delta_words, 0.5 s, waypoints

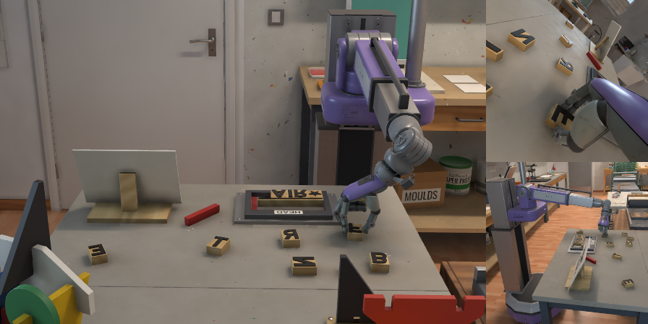R 267 648 1332, -2 100 0, -99 -2 12, 31, tips 15 25 122, 24 71 123, 6 71 123, -8 31 78, -18 32 70. Base. Camera 673, 0 34 94, 100 0 0

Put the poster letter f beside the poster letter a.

R left 4 up 28 away 3 close 18t502522493i499487497m500488496r500498493l502498492 B500500500
